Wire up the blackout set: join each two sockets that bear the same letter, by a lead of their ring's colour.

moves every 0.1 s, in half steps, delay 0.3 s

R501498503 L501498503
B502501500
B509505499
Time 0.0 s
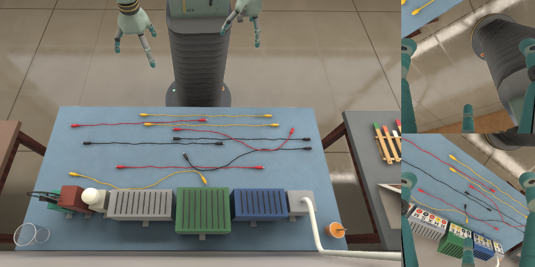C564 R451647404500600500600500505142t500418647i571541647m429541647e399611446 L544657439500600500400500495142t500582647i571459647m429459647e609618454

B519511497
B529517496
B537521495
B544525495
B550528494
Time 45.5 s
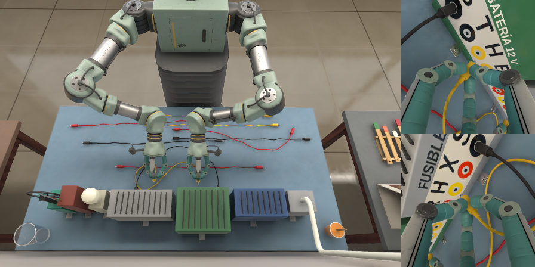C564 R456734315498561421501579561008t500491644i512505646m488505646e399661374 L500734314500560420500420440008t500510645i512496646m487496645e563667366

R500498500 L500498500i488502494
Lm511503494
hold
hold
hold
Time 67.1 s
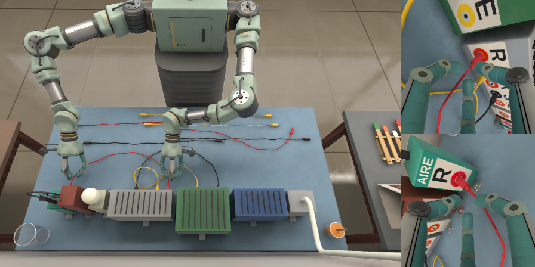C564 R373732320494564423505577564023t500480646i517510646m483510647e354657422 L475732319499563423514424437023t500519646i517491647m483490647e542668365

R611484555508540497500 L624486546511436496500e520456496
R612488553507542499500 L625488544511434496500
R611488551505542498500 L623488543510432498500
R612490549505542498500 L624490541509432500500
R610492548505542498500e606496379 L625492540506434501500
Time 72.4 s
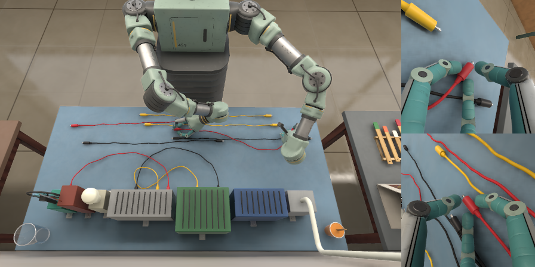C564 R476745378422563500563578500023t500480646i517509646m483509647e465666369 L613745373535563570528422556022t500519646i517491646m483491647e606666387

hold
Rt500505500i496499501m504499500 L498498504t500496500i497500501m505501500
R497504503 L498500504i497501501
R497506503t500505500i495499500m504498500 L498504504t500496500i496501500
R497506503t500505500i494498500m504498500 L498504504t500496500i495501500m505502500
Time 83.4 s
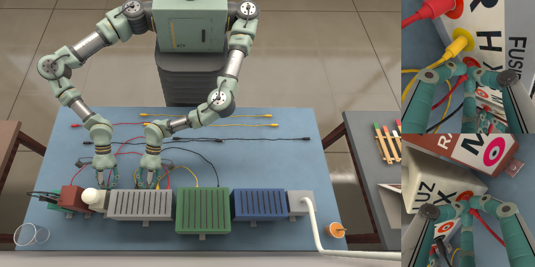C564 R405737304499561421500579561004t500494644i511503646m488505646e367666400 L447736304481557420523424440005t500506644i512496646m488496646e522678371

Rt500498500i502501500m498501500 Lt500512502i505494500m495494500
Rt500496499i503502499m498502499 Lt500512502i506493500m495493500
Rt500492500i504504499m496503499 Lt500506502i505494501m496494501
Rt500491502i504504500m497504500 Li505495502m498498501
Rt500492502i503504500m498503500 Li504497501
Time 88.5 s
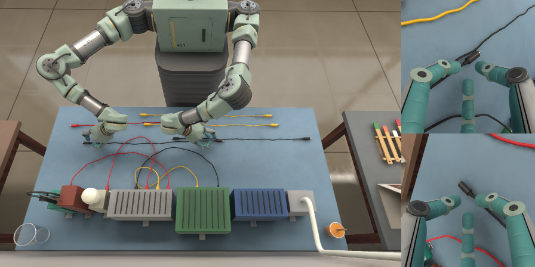C564 R379739359431573500573569499024t500480646i517510647m483509646e371660395 L514739362568573508572432509024t500520647i517490647m483490647e531655366

R477520503499500517500 L526516505501518483500e485526504
R482526505499500511500 L520522505501512489500e499536502
R492524503 L514520504500504496500e511540501
R497518503 L508516502e511536501
R502506501 L503506497
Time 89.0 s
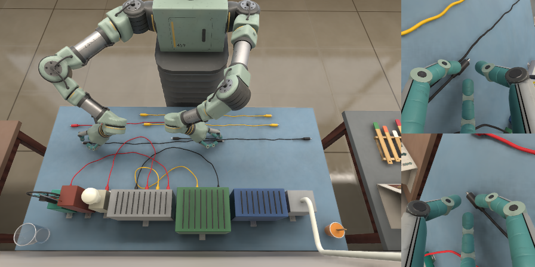C564 R372742359423564501564577500024t500480646i517510647m483509646e373663394 L521742362577564499564423499024t500520647i517490647m483490647e530658366

L502502490
Ri500501500 L501500483
Rm500501500 L501500478
R501498503499500502500i500502500m500502500 L501504487
L501506498
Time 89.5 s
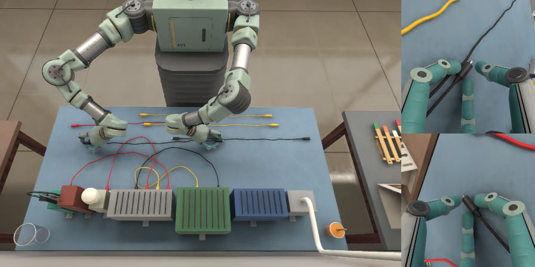C564 R371746359422563501563578500023t500480646i517509647m483509646e373665394 L522745361578563499563422499024t500520647i517490647m483490647e531663366

Ri500503500m499502501
L502502505
Ri501503500m499502501
Rm500503501 Li500497501m500498500
Ri501503501
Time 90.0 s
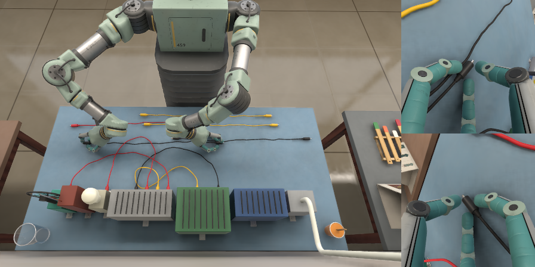C564 R371746359422563500563578499023t500480646i517509646m483509646e373665394 L522745359578563499563422499023t500520647i517492646m483492647e531664366

Rt500504500i498501501m503500501 L503502503t500495500i497499501m505500500
R501500503i497499501m504499500 L503504503t500494499i496500500m505501500
R501504503t500504500i496499500m505498500 L503506503t500494499i496501500m505501500
Rt500504500i496498500m505498500 L503506503t500494499i496501500m505501500
R502504501t500504500i496499500m505498500 L504506502t500495500i500498501m500498500
R501504503t500504500i500502500m500502500 L504506502t500498499i496499499m504500498
R501502503t500500499i497501499m503500498 L504504502t500496498i491501497m509502496
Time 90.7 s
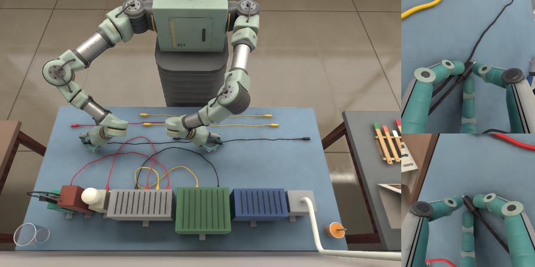C564 R371746359422563500563578499015t500484646i515507646m487506647e373666393 L522746359578563499563422499013t500514646i514495646m486494646e531665366

R501494503t500503498i493499497m507498496 L504496502t500493496i487504495m513504495
R501482503t500505497i489497496m512496495 L504484502i488503495m513504495
R504468502t500506497i488497495m512496494 L501470503
R505458502500500500500 L498460504
R507466503m512496494 L498468504
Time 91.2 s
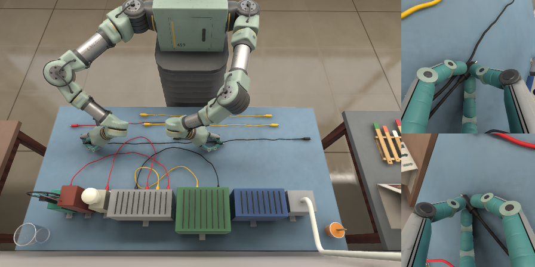C564 R371746359422563500563578500010t500489645i514505646m488504646e373666393 L522746359578563499563422499008t500510645i512497646m488496646e531664366

L498482504
L501494503
R502496501i488497494
hold
hold
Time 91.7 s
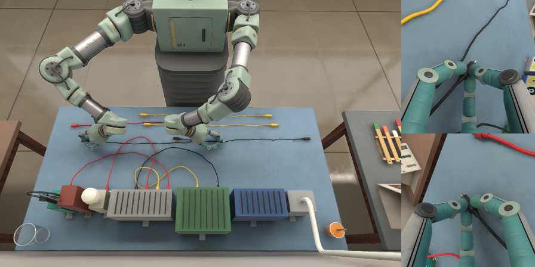C564 R372741360422563500563578500008t500491644i513504646m489504646e372662394 L522741360578563499563422499007t500510645i512496646m488496646e530659366

hold
R508492517t500503499 L507494510
R513488534 L511490518
R525480566m512497494 L520482533
R534472595 L527474547
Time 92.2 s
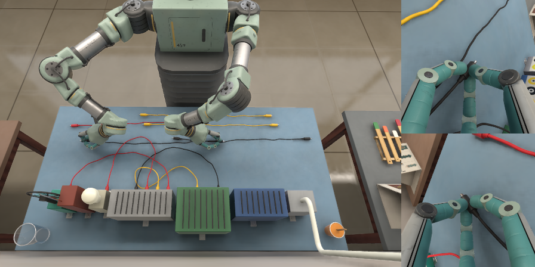C564 R372741360422563500563578500008t500490644i513504646m489503646e372662394 L522741360578563499563422499007t500510645i512496646m488496646e530659366

R543460621 L535460562
R552450627500498500500e499472497 L539450564500502500500e528454495
R568440577502488501500e534450465 L542442533500512500500e522472499
R586440513502474501500 L545442492500526500500e547456497
R609452455501460503500 L550454459500538500500e554466498
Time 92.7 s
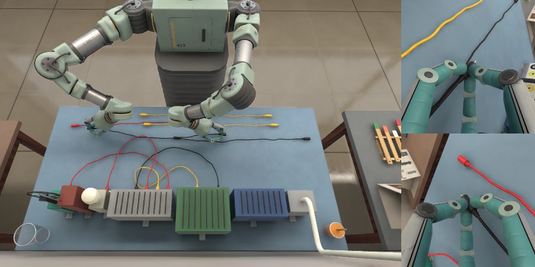C564 R379735379422563499563578500008t500490645i513504646m489503646e371655395 L527735369578563498563422499007t500510645i512496646m488496646e534651365

R627470435500450500500m513498494 L554468445502548501500e567478498
R637486431500446500500 L552486445500550500500e573504498
R640490434500444500500 L550490448500552500500e583514501
R641492437500446500500 L547494451498552499500
R640494439500446500500 L546494453500552500500
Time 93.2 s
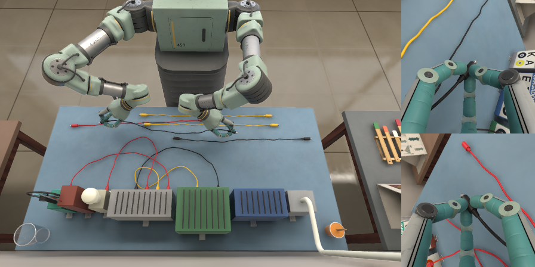C564 R402726374425563477560578518008t500491645i513504646m489504646e390648379 L537726362574563477560423481007t500510645i512496646m488496646e547645365

R643498438500446500500e587528463 L544498452500552500500
R642500440500446500500e574540472 L544500452500552500500
R642502440498446499500 L540502452500552500500
R642502440499446497500 L539504454498550499500
R641504442499448497500i488498494e549550489 L537504453498550499500e591552537
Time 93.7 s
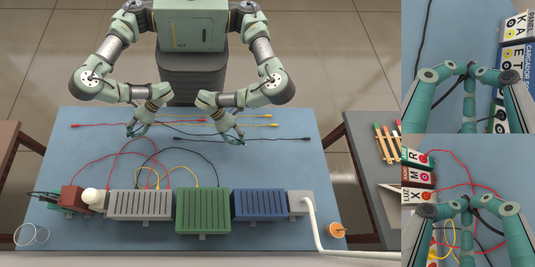C564 R433726359440563450547578541008t500491645i513504646m489504646e413651369 L547726350560564451549423459007t500510645i512496646m488496646e569650367

R642504440497448497500 L537504453498548499500e632572572
R642504440497450497500 L533502451500550500500e625554577
R641508437495450496500 L536506450499550502500e622546584
R639508436496452494500e529582509 L533504447497552501500
R637510435496452494500e531572510 L529508447497550501500
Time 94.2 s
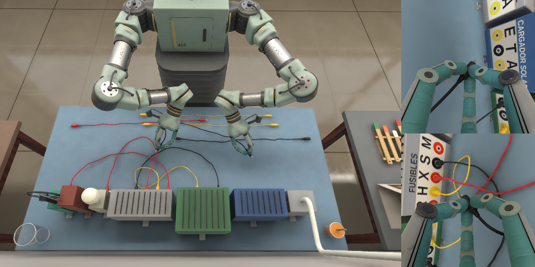C564 R465727344465563431529578555008t500491645i513504646m489504646e425663366 L554728339538564433531423444007t500510645i512496646m488496646e597664379

R633512431497454492500 L526510444498550499500
R628514431497456492500 L524514443500546500500
R610516427497462492500 L521516439500540500500
R591518427497470492500 L517518439499532502500
R554520430497482492500t500502499i487498495 L509518442499522502500
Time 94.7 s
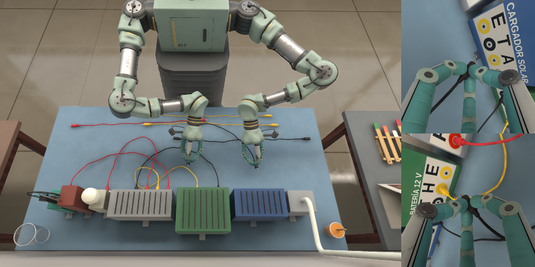C564 R496730329492562422513578561008t500491645i513504646m489504646e433676368 L561730327512563423509422438007t500510645i512496646m488496646e613662393

R523520436 L502518448
R501516450i487498494 L496514461500504500500
R495508467 L495508473
R496502485499500497500 L497502488
hold
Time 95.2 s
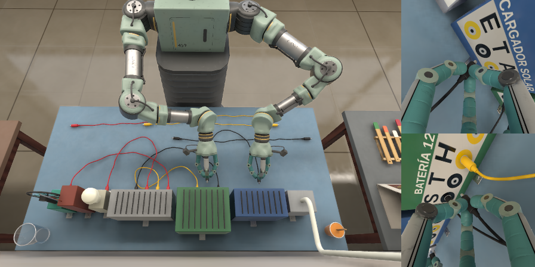C564 R509735315505561421507578561008t500491645i513505646m489504646e439677368 L563735314499563422500422437007t500510645i512496646m488496646e614662393

hold
hold
hold
hold
R495498502
R492498503 L495496502
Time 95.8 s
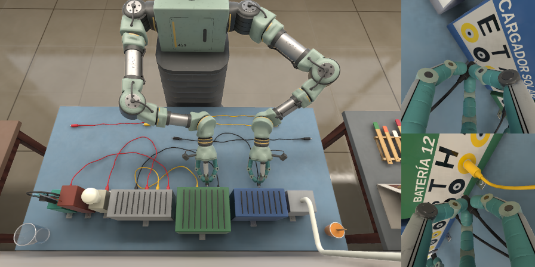C564 R509735312506561421508579561008t500491645i513505646m489504646e439677368 L563735312499563422500422437007t500510645i512496646m488496646e613662392

hold
hold
Rm513497494
Rt500502499i489497495m511496495
hold
R500496500
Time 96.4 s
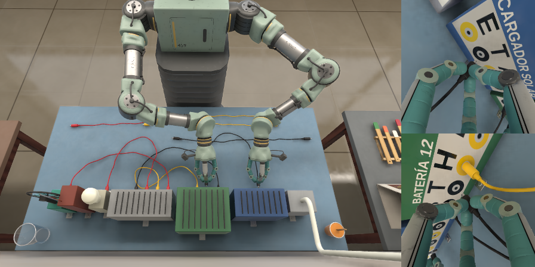C564 R508736312506561421508579561006t500492644i513504645m489504646e438677368 L562735312499563422500422437007t500510645i512496646m488496646e613662392

R503498493t500502499 L496500494498500499500
R507500485501500503500 L495504487498498499500
R506500478 L494504480
R504500478 L497500479
R501498478m511498494 L496498480
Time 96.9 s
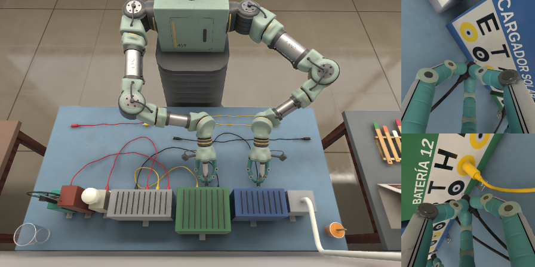C564 R509736311505561421508579561006t500492644i513504645m489503646e439677368 L562736311500562422500422438007t500510645i512496646m488496646e612663392

R499498484 L497496483
R496496485 L498496486
R496496489m511498495 L499496488
R496496489 L498496490
R496496489t500501499 L498496490
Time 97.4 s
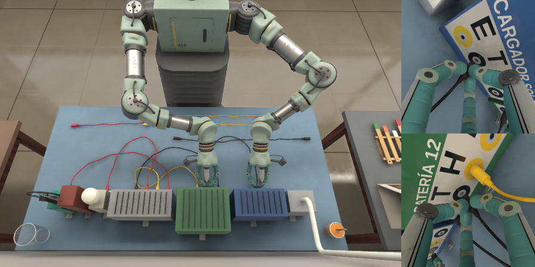C564 R509736306505562421507578562006t500493644i513504645m489503645e441677367 L562736306500562422500422438007t500510645i512496646m488496646e610663389

R495496487 L499496488
R495496487 L500496487
R494498489m511497495
Lm511506494
R494498493498500499500
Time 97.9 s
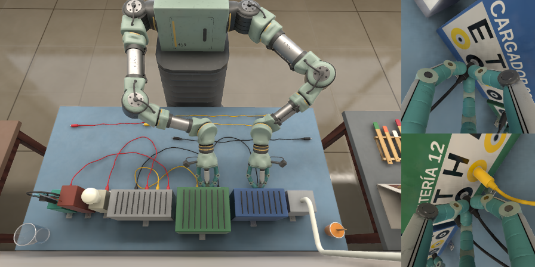C564 R510736305505562422507578562005t500493643i512505645m489503645e442676367 L562736305500563422500422437007t500508645i513496646m488495646e609663388

hold
hold
R491500487t500502499i488495494m513496494 L497494488t500495497i486506492m514508492
R489502480t500506497i483492490m518493490 L496494480t500491495i481509488m519511488
R488502477t500507496m518492489 L496494476i480509488
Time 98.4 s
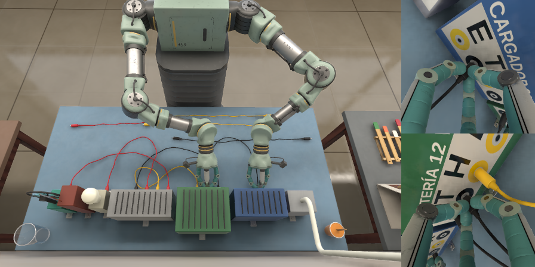C564 R510736305506562422507578562005t500493643i512505645m489503645e442676367 L562736305500563422500422437007t500508644i513495646m488495646e608663388

R489500475i482492490 L498496475
R489498475t500504497m518492489 L500496476
R490498478t500504498 L499496478m519510488
R490498478i482491489 Lt500492495i482509489m519510488
R489498480i483491490 L500494480496500498500
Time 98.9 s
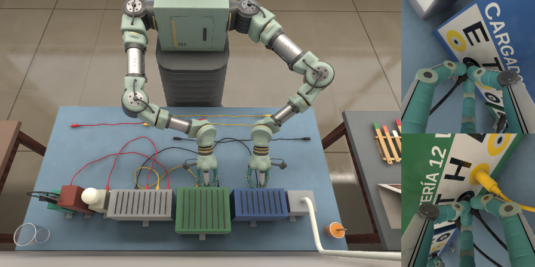C564 R509736303506562422507578562003t500496642i512505645m490503645e442676367 L561736303500563422500422437005t500506644i512495645m488495646e607663387

R489498480 Li482509490
L499496482
hold
R490498482 L499496484
R494498495 L500496496
R498496508 L498496508e506496505
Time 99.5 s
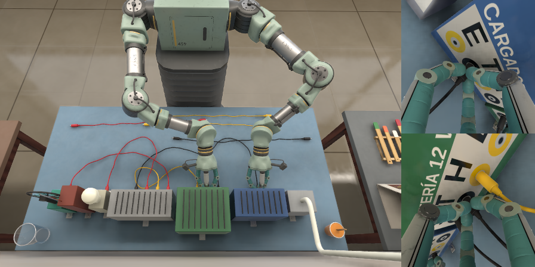C564 R509736303506562422507578563003t500496642i512506645m489504645e442676367 L561736303500563422500422437005t500505643i512494645m488494646e607663387

R498496510 L499496511
Rt500504497i483492490m518493490 Lm519509489
Rt500505497i483493490 Lt500491495
Ri483494490 Li482507490
hold
hold
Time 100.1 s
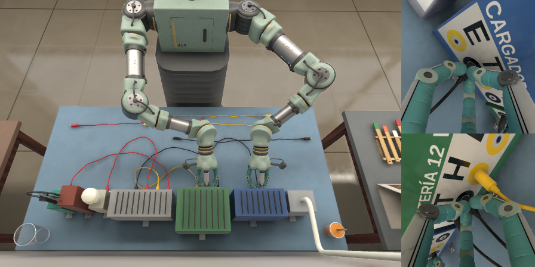C564 R509737304506562421507578562003t500495642i512504645m489502645e441677367 L561736304500562422500422438005t500506643i512496645m488495646e608662387

hold
Rt500503498i491497495m510497495 Lt500495497i491504495m510504495
Rt500500499i499500500m501500500 Lt500500499i499500500m501500500
Rt500498500i501501500m499501500 Lt500501500i501499500m499499500
R498496504t500497501i502501500m498501500 Lt500503500i502499500m498499500
Rt500496500i503502499m497502499 Lt500504500i503498499m498498499
Rt500496500 Lt500508501i504497500m497497499
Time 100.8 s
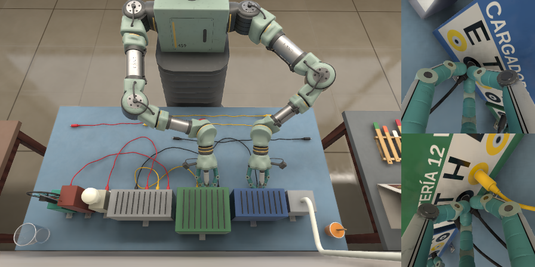C564 R509736304506561421507578562005t500495642i513505646m488503646e441677367 L561736304500562422500422438007t500507644i513495646m487495647e608662388

Rt500496501m497502500 Lt500508502i503497501m497497500
R498498504t500493503i501502501m498503501 Lt500507502i502497501m498498500
R498496508t500493503i501503501m498504501 L498496505m499498501
R498496514t500494503 L499494513t500503501
R498490528502500501500t500496502i501502501 L498490528
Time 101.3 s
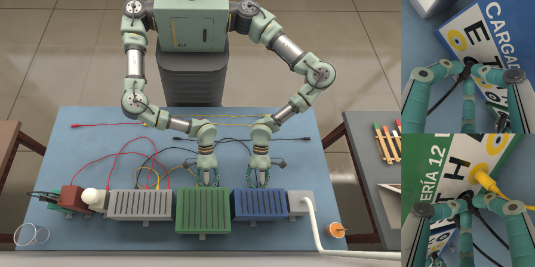C564 R509736304505561421507579561014t500489643i516507645m484505645e442677368 L562736304500562422500422438020t500516645i517492646m483492646e608662388

R497484545t500497501m500502501e493486497 L499484546502500501500
R493474563505504502500e495484496 L504476563504494500500
R481468575509512504500 L516468576509484500500
R465466581515526507500 L533466581511470501500
R450468580515540507500 L549468580514454502500
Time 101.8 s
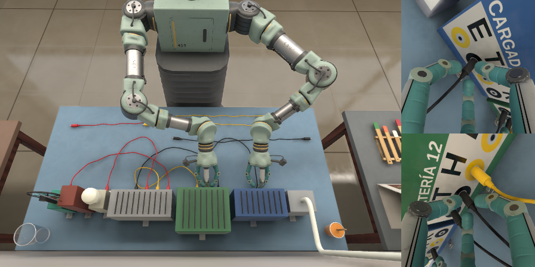C564 R509735309505562422507578562023t500481646i517509646m483510647e440675367 L562735309500562422500422438024t500520646i517491646m482490647e611661391

R439472580515552507500 L560472576514444502500
R435476574514560504500e527468495 L564474571512438503500
R435478569512564503500 L565478569510436502500
R437480566510566502500 L564482567507434503500e500480496
R439484567508566502500 L561484563505434502500
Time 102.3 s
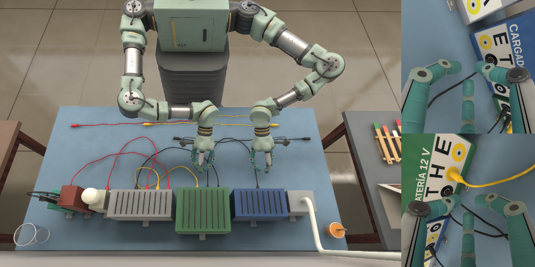C564 R500729326484569429520572566023t500480646i517510646m483510647e441671366 L571729326520569431520428434024t500520646i517491646m482490647e616657396

R440484565506568501500 L560486561504434502500
R440488563504568500500 L557488559503434499500
R446488561503570499500 L552488559501436498500
R450492561502568501500 L550490558501436498500
R455494559500568500500 L548492559500436500500
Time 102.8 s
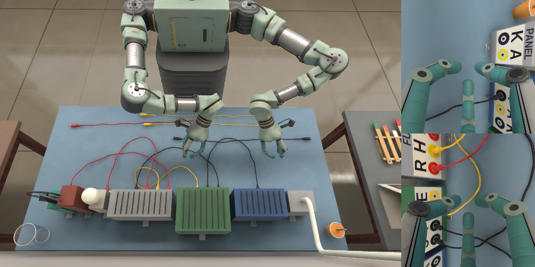C564 R486726341454573449549569554023t500480646i517510646m483510647e448655365 L586726340547573451551432448024t500520646i517491646m482490647e616653396

R457496560500566500500e514472504 L544496558500436500500
R462498559500566500500 L539498560500438500500
R467500558502560501500 L531500556501444498500e497492497
R475502550500552500500 L525502551501452498500e502502501
R483506543500538500500 L518504541500464500500
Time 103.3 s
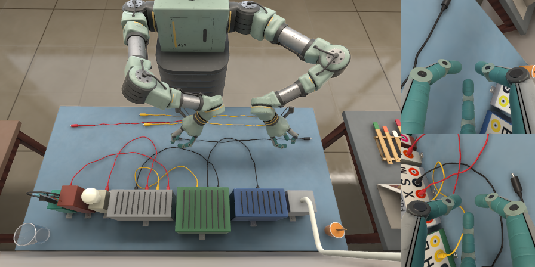C564 R475725354436573477569568524023t500480646i517510646m483510647e453645366 L598725354564573478569432477024t500520646i517491646m482490647e615648394

R488508530500526500500 L510508531500476500500
R493508521 L504506520500486500500
R497504512501506498500 L499502511
hold
hold
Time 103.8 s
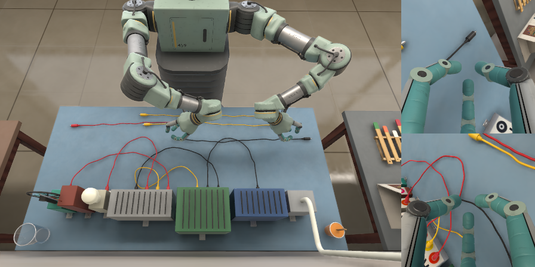C564 R471726364431573499573569501023t500480646i517510646m483510647e453643366 L603727363568573498573432498024t500520646i517491646m482490647e615648395

hold
B500504500
B500515500
B501528499
B501536499
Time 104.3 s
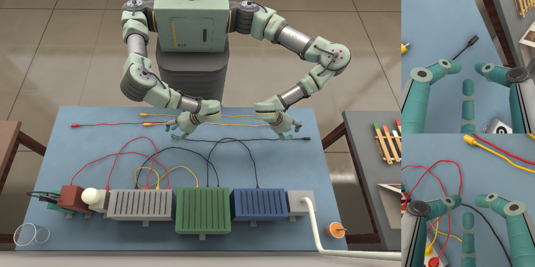C564 R471727365432573501573568500023t500480646i517510646m483510647e453644366 L603727364568573500573432499024t500520646i517491646m482490647e616648395

B501534500
B500522500
hold
hold
hold
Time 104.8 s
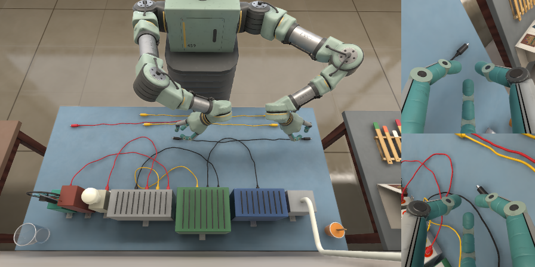C564 R486727364432573501573568500023t500480646i517510646m483510647e467644366 L618728364568574500574432499024t500520646i517491646m482490647e630648395

hold
hold
hold
hold
hold
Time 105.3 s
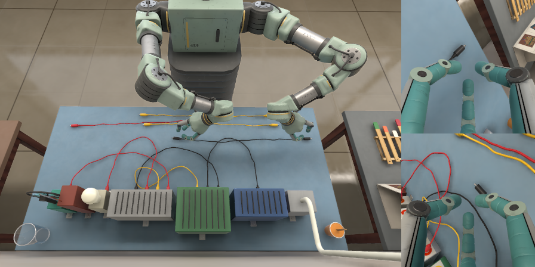C564 R483727364432574501574568499023t500480646i517510646m483510647e466644366 L615726363569573499573431499024t500520646i517491646m482490647e629648394

hold
hold
hold
R499498502
R497502503 L505502504
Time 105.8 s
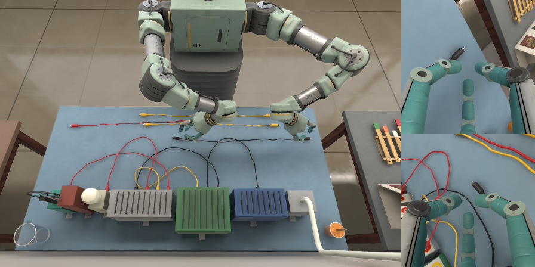C564 R485727364432573501573568500023t500480646i517510646m483510647e466644366 L617727363568573499573432499024t500520646i517491646m482490647e629648394

R492508503 L507508503
R483520503499502502500 L514518504499500497500
R476530504500504504500 L520530505500500496500
R470542504499506511500 L528542506501498489500
R468548503500510515500e506530501 L532548506500496485500e497550497
